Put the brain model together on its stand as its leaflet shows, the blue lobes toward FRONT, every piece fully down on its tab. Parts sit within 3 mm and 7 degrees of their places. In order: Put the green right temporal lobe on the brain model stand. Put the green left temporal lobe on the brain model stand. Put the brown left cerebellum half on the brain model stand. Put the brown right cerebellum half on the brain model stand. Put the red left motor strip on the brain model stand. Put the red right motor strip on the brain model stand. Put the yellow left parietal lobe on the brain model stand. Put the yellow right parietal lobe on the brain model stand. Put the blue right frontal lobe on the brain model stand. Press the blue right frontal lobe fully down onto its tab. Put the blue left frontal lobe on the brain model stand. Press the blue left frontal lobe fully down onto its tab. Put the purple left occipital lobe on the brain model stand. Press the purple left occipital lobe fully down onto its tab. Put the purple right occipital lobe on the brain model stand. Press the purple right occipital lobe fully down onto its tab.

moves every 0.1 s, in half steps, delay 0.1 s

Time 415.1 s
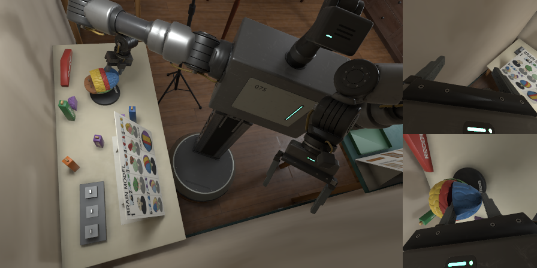C565 R444755430466593488584536540054e441645407 L582634268481571432422532554110e645552300

R504494505
hold
hold
hold
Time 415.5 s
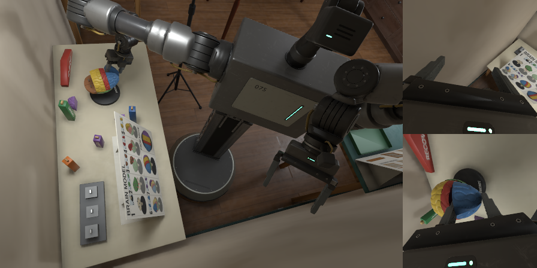C565 R445754431466593488584536541054e441646407 L583634268481571432422532554110e645552300

hold
R499502496
R498504494
hold
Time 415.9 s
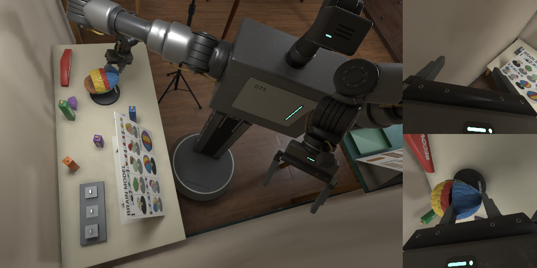C565 R445755430466593488584536540054e441646407 L582634268481571432422532554110e645552300

R499502498
R499506498
R499510498
hold
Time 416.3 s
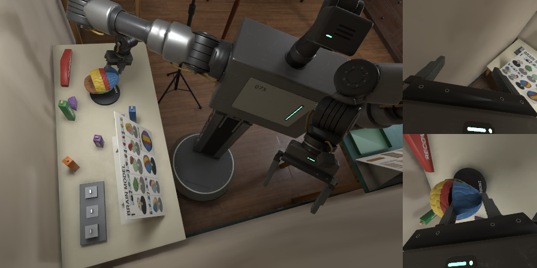C565 R444755430466593488584536541054e441646407 L583634268481571432422532554110e645552300

R500504500
hold
R498504499
R498504499498500501500
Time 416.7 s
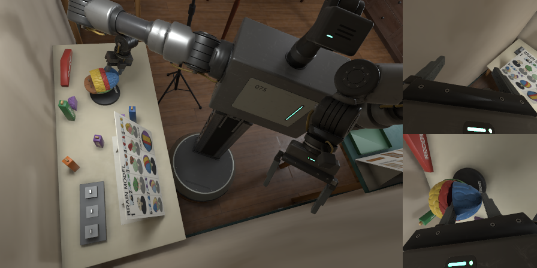C565 R445756430466593488584536541054e441646408 L583634268481571432422531554110e645552300

hold
hold
hold
R500502500500500500504
R500498500
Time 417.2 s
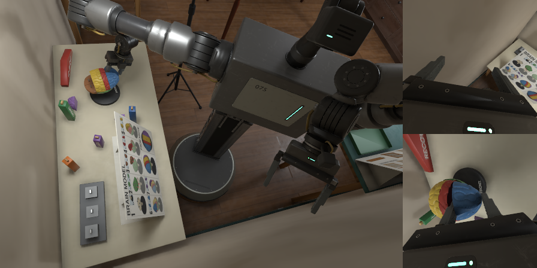C565 R445756430465593487584537540054e441646408 L583634268481571432422531554110e645552300

R503484503499500498500
R504468507498500494500
R505454511498498492500
R508450512495498491500
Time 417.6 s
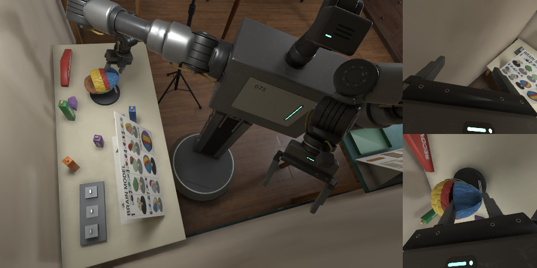C565 R445753430467593487584536540058e441645407 L582634268481571432422532554110e645552300

R523466520
R538490528
R548506534
R548512536
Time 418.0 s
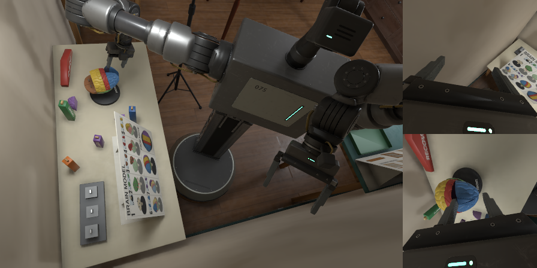C565 R450747435471594485586533540058e442645409 L583634268481571432422532554110e645552300

R542518529
R534524521
R516532512
R502536501
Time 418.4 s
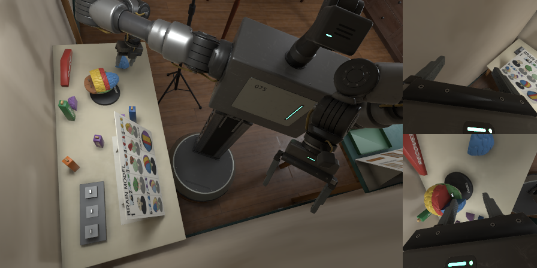C565 R457750440471594484585533540058e445650415 L583634268481571432422532554110e645552300

R492530494
R491520490
R489510491
R488502489
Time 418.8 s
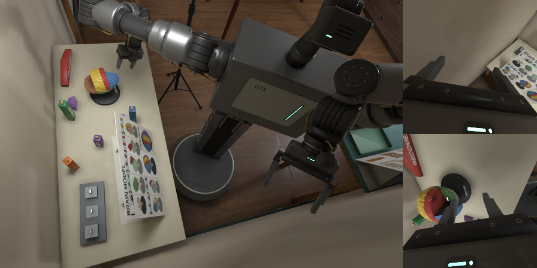C565 R457756440471594484585533540058e446653416 L582634268481571432422532554110e645552300

R486498488
R488498487
R491500492
hold
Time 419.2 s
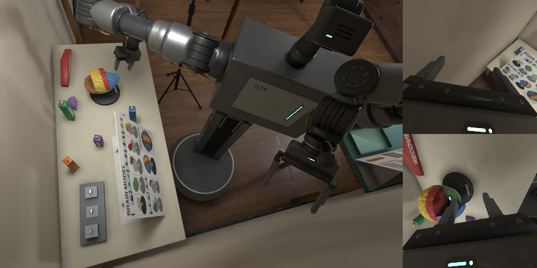C565 R454756437471594485585533540058e444651413 L583634268481571432422532554110e645552300

R503498503
R506494507
R508480506
R508468506
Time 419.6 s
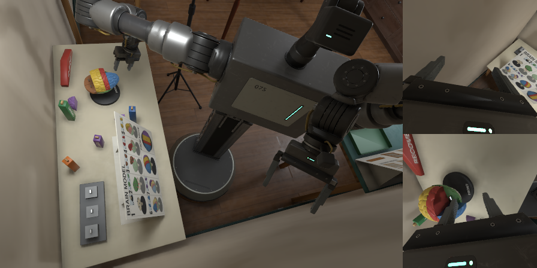C565 R454756438471594485585533540058e444651414 L582634268481571432422532554110e645552300

R506462505
R503468503
R502480499
hold
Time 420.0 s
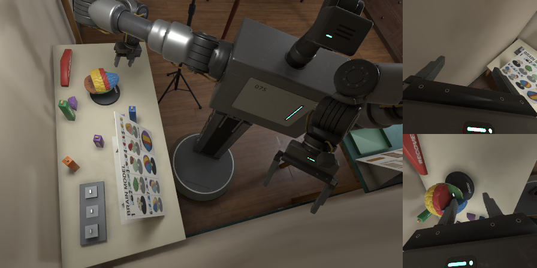C565 R455749438471594485585533540058e444648413 L583634268481571432422532554110e645552300

hold
R501500502
hold
hold
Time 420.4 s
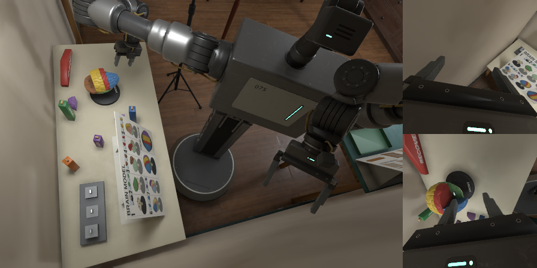C565 R455748438471594485585533540058e444648413 L582634268481571432422532554110e645552300

hold
hold
hold
hold
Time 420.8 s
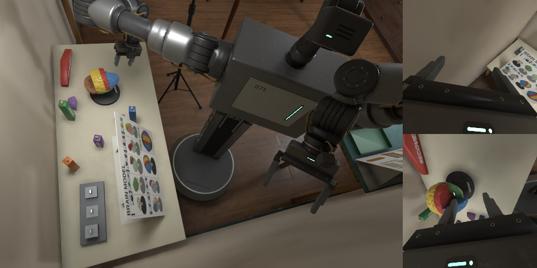C565 R455748439471594485585533540058e444648413 L583634268481571432422532554110e645552300

hold
hold
hold
hold
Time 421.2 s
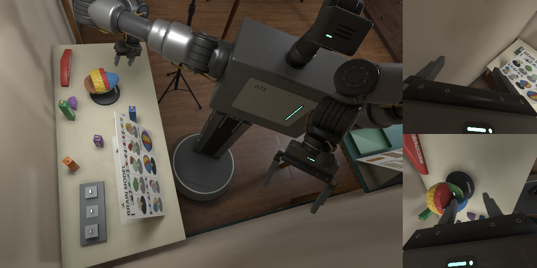C565 R455748439471594485585533540058e444648413 L583634268481571432422532554110e645552300

hold
R507504496499500496500
R526520488500504492500
R553540474499508484500
R585558456498514473500
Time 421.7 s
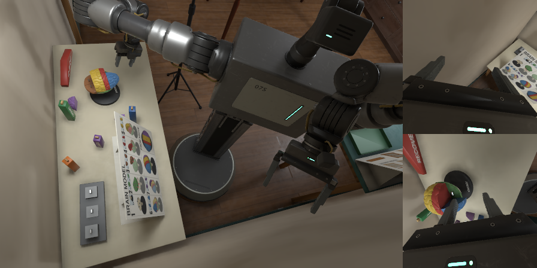C565 R457750438473595485586531539058e444649413 L583634268481571432422532554110e645552300

R612568435498514465500
R636568411497514457500
R655558391495510449500e500532487
R664538378494506445500e498534480
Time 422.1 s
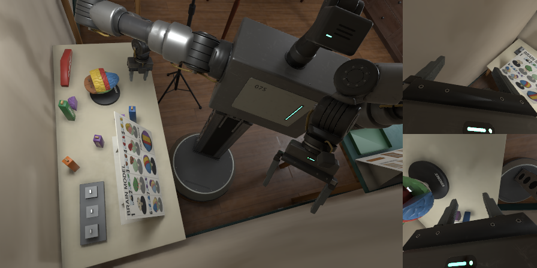C565 R478763426493599485594512531058e444653413 L583634268481571432422532554110e645552300

R664516371492500444500
R657494376492494446500
R640476389492488452500
R619464408492486459500
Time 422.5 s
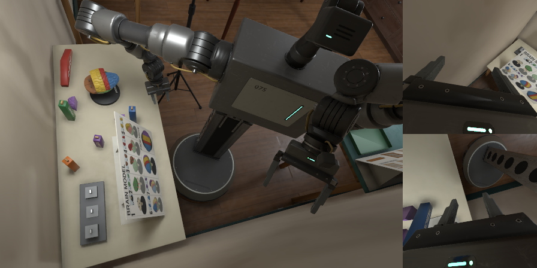C565 R513767399531593480592476531058e444661408 L583634268481571432422532554110e645552300

R590462431492486467500
R561470454495490476500
R533482478498494486500
R512492492
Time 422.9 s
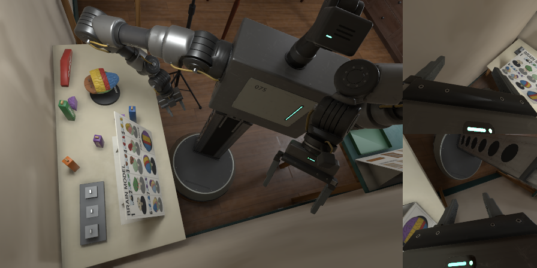C565 R528761387549585479584461539058e444663406 L583634268481571432422532554110e645552300

hold
hold
hold
hold
R501502496498500501500
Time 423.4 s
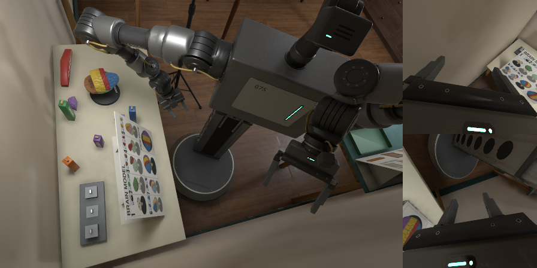C565 R530760386552583480582459540058e444664406 L583634268481571432422532554110e645552300

R506504486498498499500
R514508471495494497500
R520512454492492494500
R525514436489488493500
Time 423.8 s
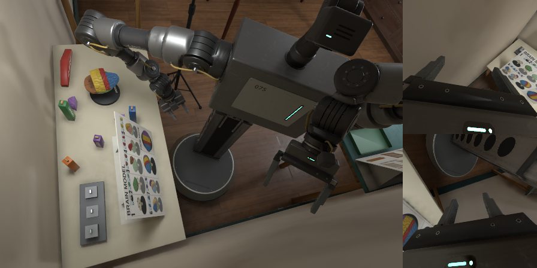C565 R532761382553582479581459543058e444665405 L583634268481571432422532554110e645552300

R529516416489484493500
R530514399488482493500
R527512388484480496500e507556441
R523506376483476499500e506554429
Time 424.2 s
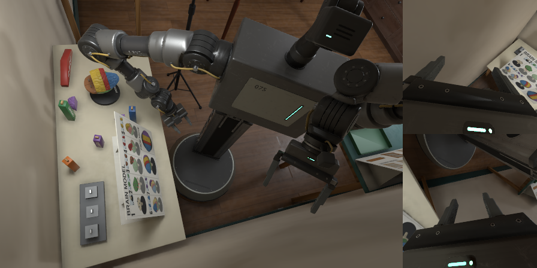C565 R537764365559577478573459554058e446674400 L583634268481571432422532554110e645552300

R517500368482474503500
R510492361481472508500
R503484357481474512500
R495476359482476516500
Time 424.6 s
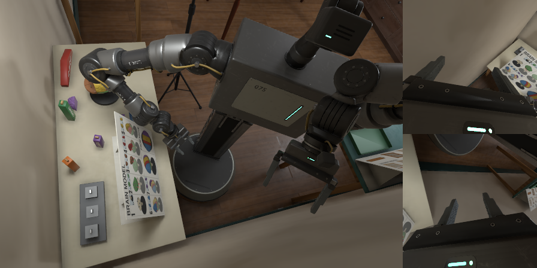C565 R540764335561577479562471573058e448686380 L583634268481571432422532554110e645552300

R489468366482478518500
R484460369483480520500e511508398
R481456382485482519500e512500407
R480456399487486519500e511494419
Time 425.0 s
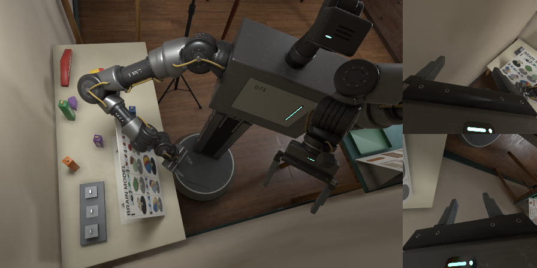C565 R538757312555581478554486583058e449688365 L583634268481571432422532554110e645552300

R481460416488490516500
R484466434489492514500
R491474455493496511500
R495484476496498507500
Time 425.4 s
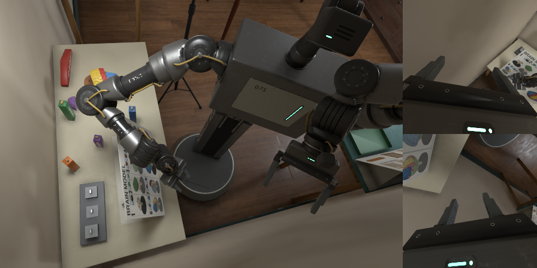C565 R534749295547584475549499587058e451685349 L583634268481571432422532554110e645552300

hold
R499498498
hold
R500500500
hold
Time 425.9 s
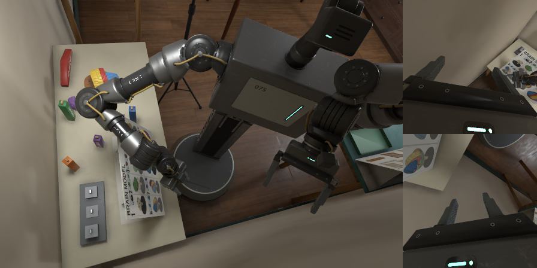C565 R534748294546585474549500587058e452685347 L583634268481571432422532554110e645552300

B500500495
B500500482
B500500465
R497500503 B500500451
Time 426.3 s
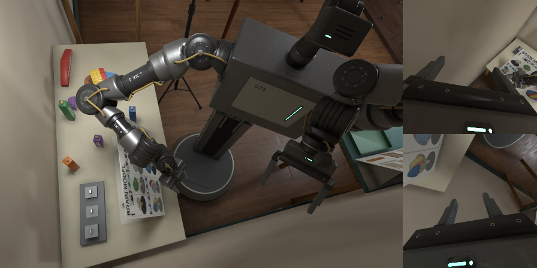C565 R531749296545585473552500586058e451685351 L579634268478571433424531557110e643552299

L493500505 B500500440
B500500433
B500500430
B500500432
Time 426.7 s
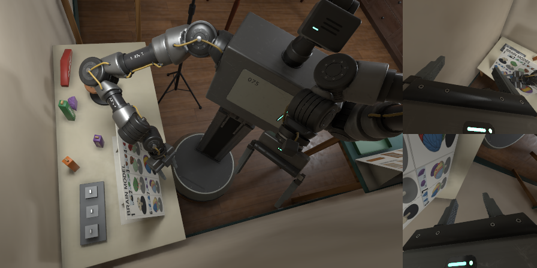C565 R518749310539585465567500574058e449685376 L559634274466571438436532570110e630552293

B500500437
B500500446
B500500459
B500500473
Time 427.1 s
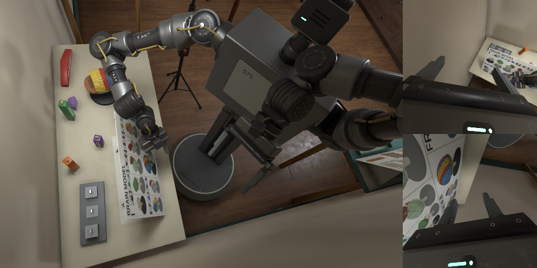C565 R508749325533585458579500561058e452685404 L542634282456571445450532580110e614552288

L502500496 B499500487
R503500497 L504500496 B493500492
B481500486
R504498502 B468501474
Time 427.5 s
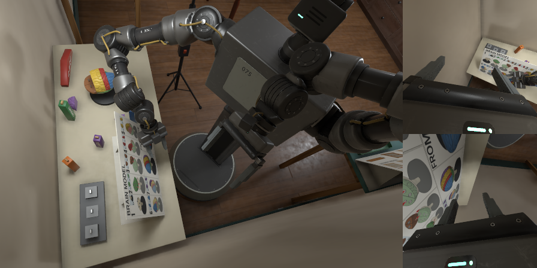C565 R507749331530585457582499557058e458685417 L539635286453571448454531583110e610552290

B457501463
L507492518 B448502456
R503496508 B441503451
B438503448
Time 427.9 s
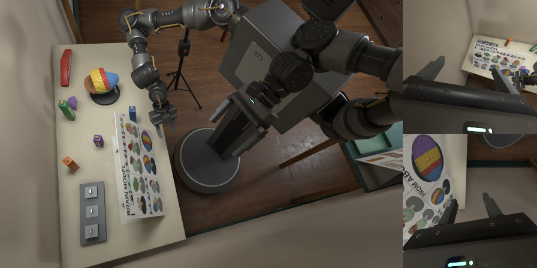C565 R516749356525585454588500548058e472685440 L543634308447571453464532588110e613552300

B438503450
B442503453
B448502457
B456502465
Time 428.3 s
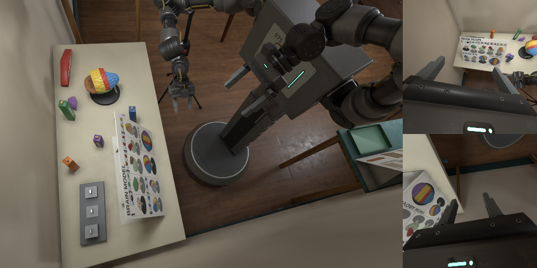C565 R536748390517585450595500533058e510685484 L555634338440570462478532592110e622552320

B468501474
B482501486
L492504489
R494504490
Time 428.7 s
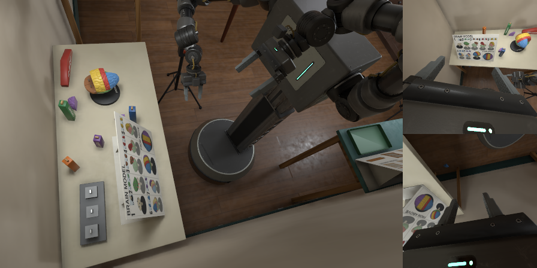C565 R543748400514585449596501527058e522685495 L560633348438570465483532593110e625552326

hold
hold
hold
hold
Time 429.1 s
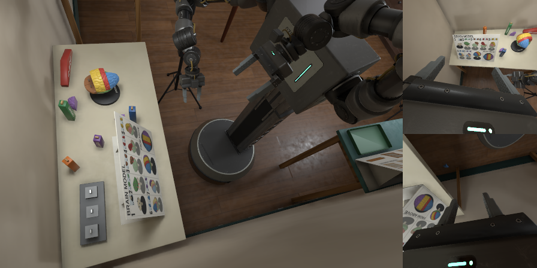C565 R542749399515585449596500528058e522685495 L558634346438571465483531593110e626552325

hold
hold
hold
hold
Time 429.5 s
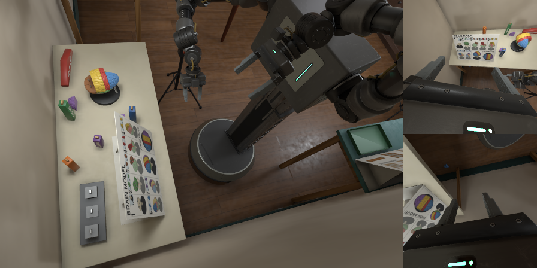C565 R542749399515585449596500528058e522685495 L559634346438571465483532593110e626552326

hold
B500500500
R502504501 L502504501
R500512500e500512500 L501512498e500512500
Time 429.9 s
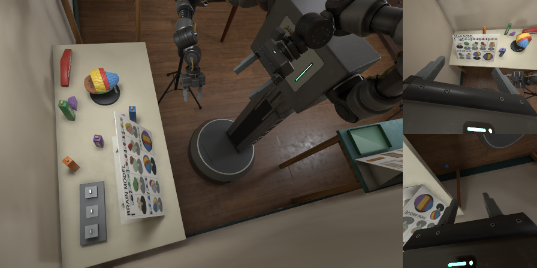C565 R543749399514585449596500528058e522685495 L559634347438570465483532593110e626552326

R498520499e500520500 L499520497e500522500
R498526499e498528499 L498526499e503530499
R500530500e498532499 L500530500e502532501
R502538501e500540500 L502538501e502540501
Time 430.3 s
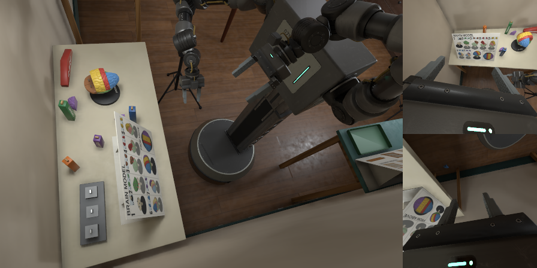C565 R542753399515585449596500528058e522689495 L558638346438571465483531593110e626556325

R502546501e500546500 L502546501e500544500
R500552500e502550501 L500552500e496548503
R498558499e504552500 L498558499e492550502
R498554499e503550499 L498554499e493548501
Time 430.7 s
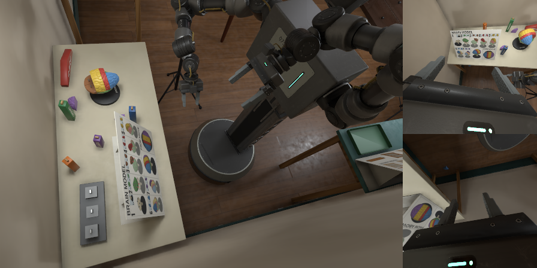C565 R542763399515585449596500528058e522697495 L559648346438570465483532593110e625564326

R500550500e502548501 L500550500e496548500
R502544501e500546500 L502546501e500546500
R502544501e500546500 L503544499e503546499
R500544500e500544500 L503544499e503546499
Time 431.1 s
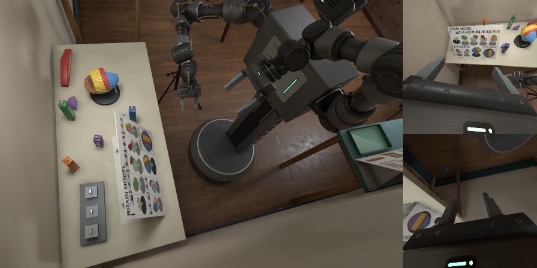C565 R542774399515585449596500528058e522710495 L559659347438571465483532593110e624576326

R498546499e500544500 L500544500e500544500
R500544500e500544500 L500544500e500544500
R500546500e500546500 L500546500e500546500
R500542500e498544499 L500544500e501546498
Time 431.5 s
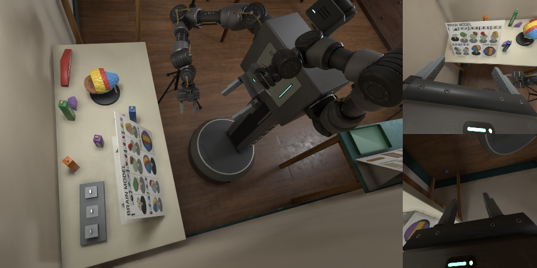C565 R542782399515585449596500528058e522716495 L559667346438571465483532593110e624583326

R500546500e500546500 L500546500e500546500
R500544500e500546500 L500546500e500546500
R500548500e500548500 L501548498e500546500
R501546498e500546500 L500546500e500546500
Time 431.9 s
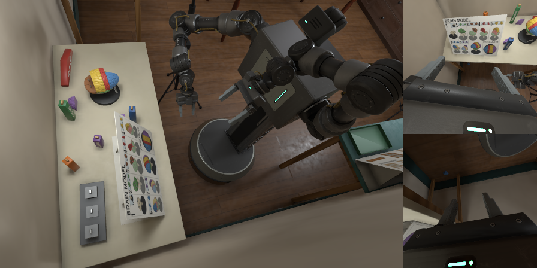C565 R542791399515585449596500528058e522725495 L559676347438571465483532593110e624592326

R500544500e500546500 L500544500e500544500
R500544500e500544500 L502542501e500544500
R502542501e500542500 L502542501e501544498
R502544501e498544499 L500542500e501544498
